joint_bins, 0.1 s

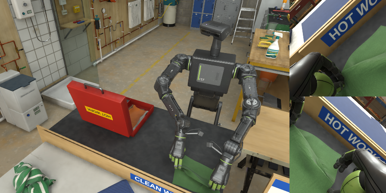R joints 86 10 -109 58 63 -46 65, 666 -39 46, 1 5 -100, 100 3 1, 45, tips 15 17 124, 24 77 126, 6 77 125, -10 40 66, -21 39 59. L joints 80 12 -103 30 94 -37 9, 724 152 30, 0 -3 -100, -98 22 0, 0, tips 16 -41 124, 21 -52 124, 4 -52 123, -10 -40 66, -21 -39 59. Torso joints 408. Base. Camera 1439 61 996, -77 -31 -56, -38 93 1

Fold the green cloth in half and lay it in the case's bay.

128 128 128 128 128 128 128 94 128 130 128 128 126 128 128 126 128 128 128 128 128 128 128 128 128 128 128 128 128 128 74 128 136 128 129 120 129 129 120 129 128 128 128 128 128 128 128 128 128 128
